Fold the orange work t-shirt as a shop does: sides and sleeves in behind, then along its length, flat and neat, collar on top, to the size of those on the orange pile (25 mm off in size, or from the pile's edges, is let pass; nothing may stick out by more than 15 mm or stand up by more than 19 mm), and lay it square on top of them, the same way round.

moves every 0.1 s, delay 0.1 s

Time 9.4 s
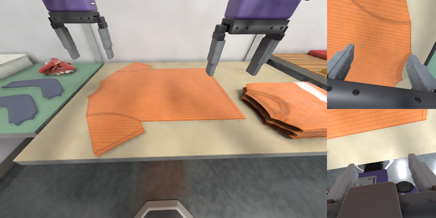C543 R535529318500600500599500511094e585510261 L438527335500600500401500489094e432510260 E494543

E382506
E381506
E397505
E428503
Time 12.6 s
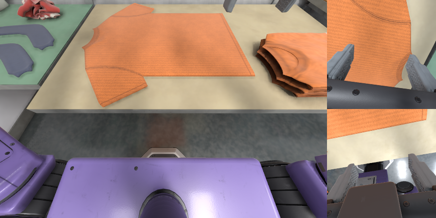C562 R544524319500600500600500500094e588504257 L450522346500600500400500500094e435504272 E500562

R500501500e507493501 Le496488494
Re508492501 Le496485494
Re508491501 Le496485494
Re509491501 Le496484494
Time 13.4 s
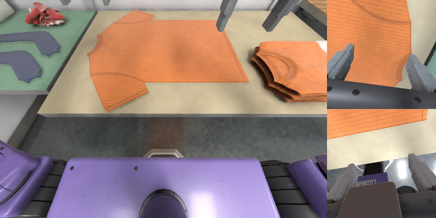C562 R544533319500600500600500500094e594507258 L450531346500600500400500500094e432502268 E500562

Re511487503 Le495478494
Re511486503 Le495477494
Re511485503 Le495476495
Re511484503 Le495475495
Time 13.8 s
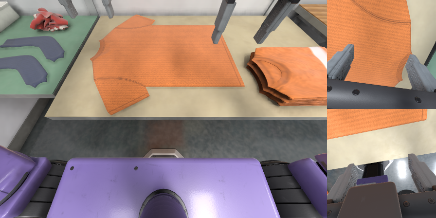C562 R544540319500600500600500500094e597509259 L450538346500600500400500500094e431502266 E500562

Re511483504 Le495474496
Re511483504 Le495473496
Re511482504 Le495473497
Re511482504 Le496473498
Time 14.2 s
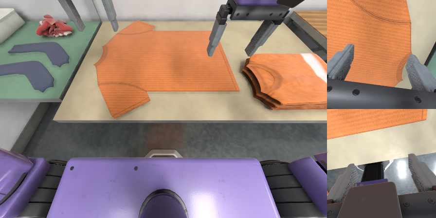C562 R544549319500600500600500500094e601512260 L450547346500600500400500500094e429502265 E500562

Re510482504 Le496473498
Re509482505 Le496473499
Re509482505 Le496473500
Re509481505 Le497473500
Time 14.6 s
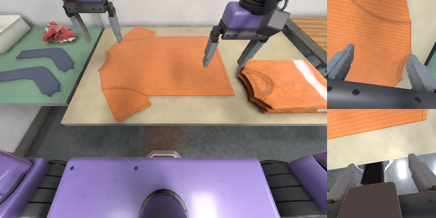C562 R544558319500600500600500500094e604515262 L450556346500600500400500500094e428502265 E500562

Re508481505 Le497473501
Re507481505 Le497474502
Re507482505 Le497474502
Re507482505 Le498475503
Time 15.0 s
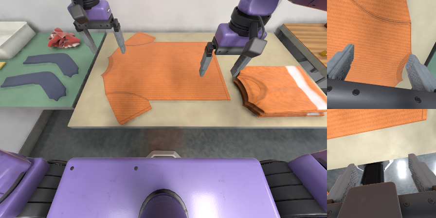C562 R544567319500600500600500500094e607518264 L450565346500600500400500500094e427502266 E500562

Re506482505 Le498475503
Re506482505 Le498475504
Re506482506 Le498475504
Re505481506 Le499475505
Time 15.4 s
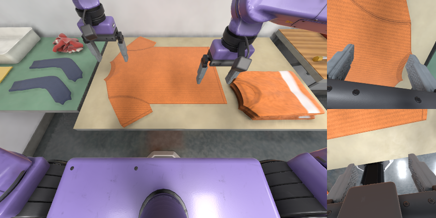C562 R544576319500600500600500500094e609521266 L450574346500600500400500500094e426503267 E500562

Re505481506 Le499475506
Re505481506 Le499475506
Re504481507 Le499476507
Re504481507 L500499499e500476507
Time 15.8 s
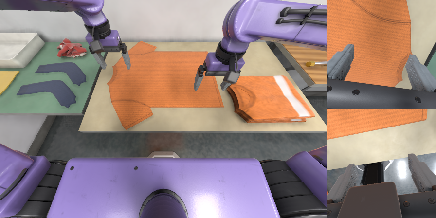C562 R544585319500600500600500500094e610524268 L450583346500600500400500500094e426504269 E500562

Re503481507 Le500476507
Re503481507 Le500477508
Re503481507 Le500478509
Re502482507 Le501478509
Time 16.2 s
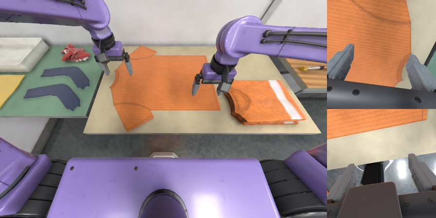C562 R544594319500600500600500500094e611526270 L450592346500600500400500500094e426505272 E500562

Re502482507 Le501478509
Re502482508 Le501479510
Re501482508 Le501479511
Re501482508 Le502479511
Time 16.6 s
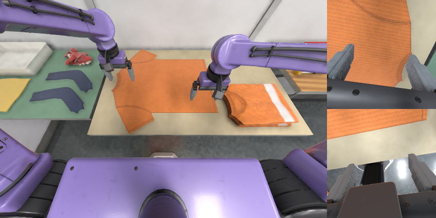C562 R544603319500600500600500500094e611529273 L450601346500600500400500500094e426507275 E500562

Re501482508 Le502480511
Re500482508 Le502480511
Re500484508 Le502482510
Re500485507 Le502484509
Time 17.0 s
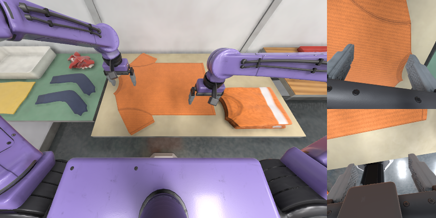C562 R544612319500600500600500500094e611531276 L450610346500600500400500500094e427509279 E500562

R500499499e500487506 Le501487508
Re500488505 Le501488507
Re500490505 Le501489507
Re500491505 L500499500e501490506
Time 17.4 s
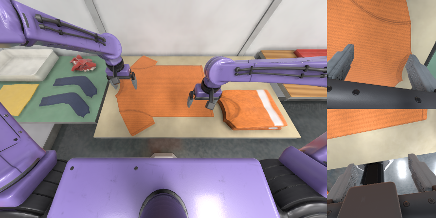C562 R544618319500600500600500500094e611533278 L450616346500600500400500500094e428511282 E500562

Re499492505 Le501491505
L500499500
Re499494503 Le501494504
R500499500
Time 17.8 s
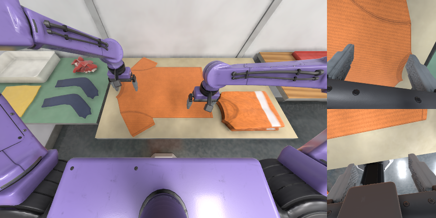C562 R544621319500600500600500500094e611534279 L450619346500600500400500500094e428512284 E500562

Re499494503 Le501494503
hold
hold
hold
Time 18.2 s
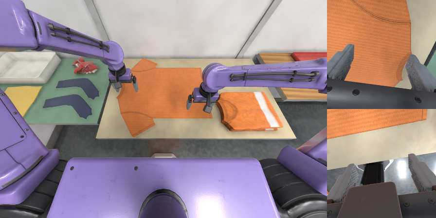C562 R544623319500600500600500500094e611535280 L450621346500600500400500500094e428512285 E500562

hold
hold
B507500500
B522500500
B536500500
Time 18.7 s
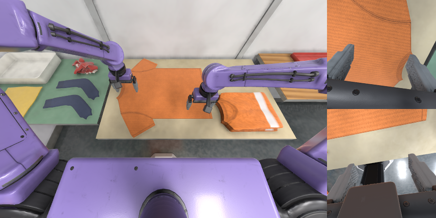C561 R544622320500600501600500500094e611535283 L450620346500600501400500500094e428513287 E500562

B541500500
B535500500
B521500500
hold
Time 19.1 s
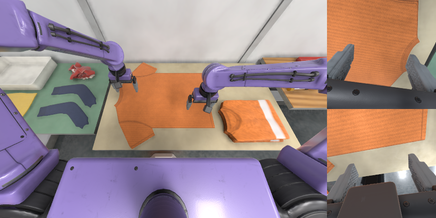C562 R544624317500600499600500500094e611535276 L450622344500600499400500500094e428512281 E500562

hold
hold
hold
hold
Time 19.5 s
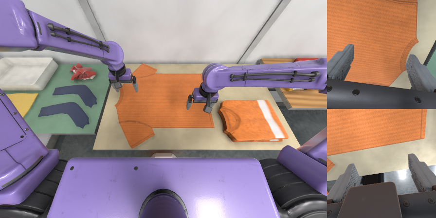C561 R544622320500600501600500500094e611535283 L450620346500600501400500500094e428513287 E500562

hold
hold
hold
hold
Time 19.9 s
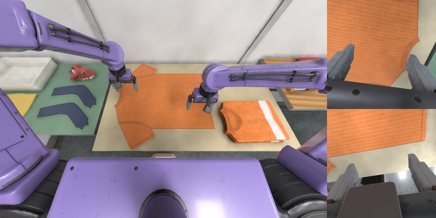C562 R544623319500600500600500500094e611535280 L450621346500600500400500500094e428512284 E500562

hold
hold
hold
R501500500500499500495 L500500499500500500495
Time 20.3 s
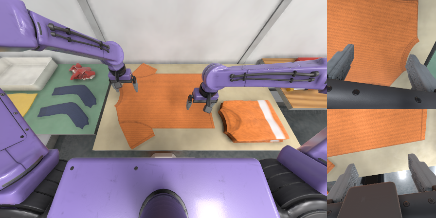C562 R544623319500600500600500500094e611535280 L450621345500600500400500500094e428512284 E500562

R504502497500497500500 L501502493500502500500
R508505496500493500493 L502505488500505500496
R513508497500490500500 L504509483500507500500
R515510497500487500495 L505510481500508500496
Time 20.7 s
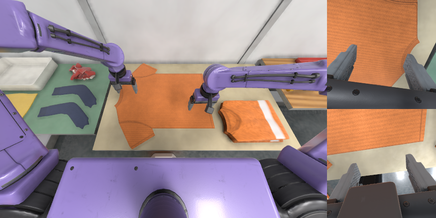C562 R546624318500600500600500506085e613537279 L451622343500600500400500504085e428512284 E500562

R517511496500486500500 L505512478500509500500
R518512495500485500496 L505513476500510500495
R519513495500484500500 L505515474500511500500
R519515495500482500495e517520488 L505516473500511500496
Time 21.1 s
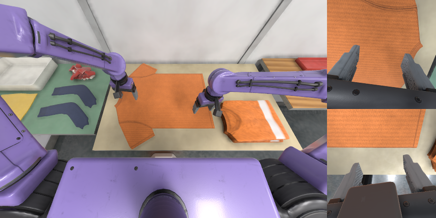C562 R552628317500600500597500523076e618542276 L452627335500600500401500516076e428511282 E500562

R520516495500481500500e517522487 L505517472500512500500
R520517495500480499496e516522487 L505518471500513500495
R520518495500480499500 L506519470500513500500
R520519495500479499495 L506520469500514500496
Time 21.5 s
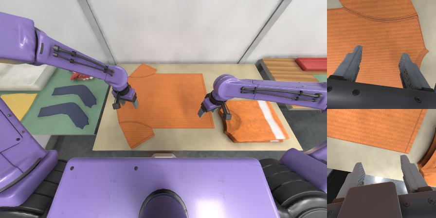C562 R559634315500600500589500545067e623549271 L454633325500600500405500530067e429510282 E500562

R519520495500479500500 L506521469500514500500
R519522495500479500496 L506522469499514500495
R518522495500478500500 L506523469499514500500
R517523496500478500495 L505524469500514500496
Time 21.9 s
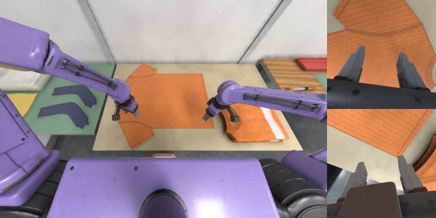C562 R565641314500600500576500566058e627555266 L456640315500600500411500545058e433511283 E500562

R516523496500478500500 L505524469500514500500
R515524496501478500496 L505525470500514500495
R514524496501478500500 L505525470500514499500
R513524496500479500495 L505525471500514499496
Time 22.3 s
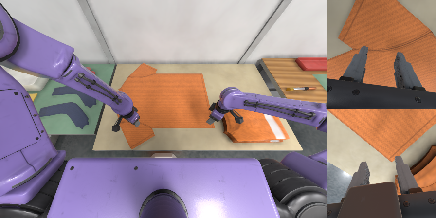C562 R570649312500600500556500583049e630560263 L458649305500600500419500559049e443513286 E500562

R512524497500479499500 L504524472500514500500
R511523497500481499500 L504523475500513500500
R507516498500486500500 L503516482
R504508499
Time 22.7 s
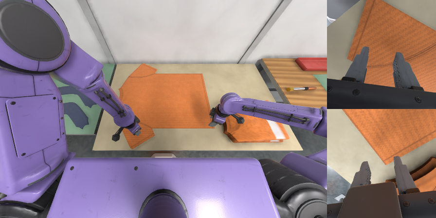C562 R574657311500600500536500593044e630563262 L459656297500600500429500570045e456518289 E500562

L500503497
hold
hold
hold
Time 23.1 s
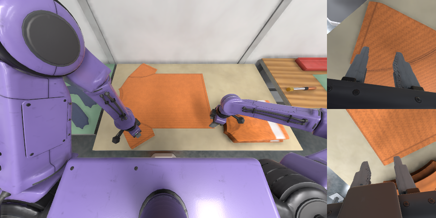C562 R574657311500600500534500594044e630563262 L459657296500600500429500571045e457519289 E500562

hold
R501503500500498500496 L500502495498502501495e477503511
R503509499500493500500e500505500 L501509489499506500500e447514526
R505516499500488500500 L502516485500509500500e434526535
R505520498500485500500 L504522486503511499500e435536539
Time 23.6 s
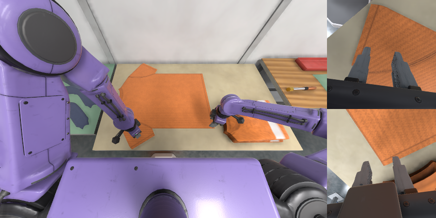C562 R575659311500600500530500595040e630564262 L459658293499600496431502572040e449520293 E500562

R506521499500484499500 L507525489506512498500e448541536
R505520499500484500500 L508523488505510497500e469538527
R505519498501485500500 L506519486502509499500e485531519
R505517498501487500500 L505516485501508499500e491527514
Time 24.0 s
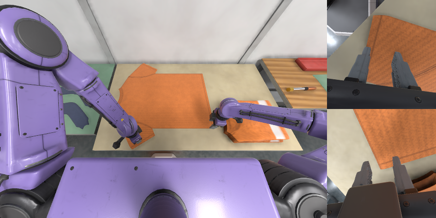C562 R577666311500600499512501599040e630565264 L461666288500600500441500581040e436533303 E500562

R503514498500490500500 L503514487500507500500e495522511
R501508500500493500500 Le497514507
R500504500
R500501500 L500501499500501500500
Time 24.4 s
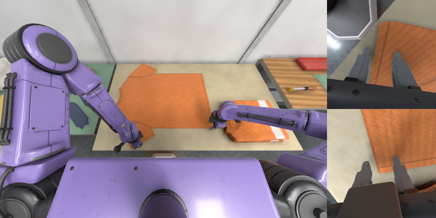C562 R578670310500600500501500600040e629566266 L461670284500600500447500585040e435539306 E500562

hold
hold
R500501500 L500501500
R500503501 L499503500501500500500
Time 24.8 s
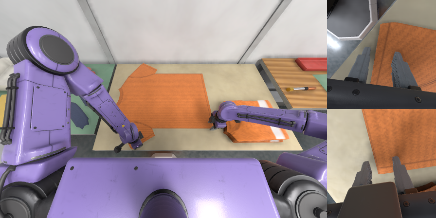C562 R578670310500600500500500600040e629566266 L461670284500600500447500585040e435539307 E500562

R501504501501501500500 L499505500
R501505501 L499506500
R501506500502500500500 L500507500501500501500
R500507500 L500507501
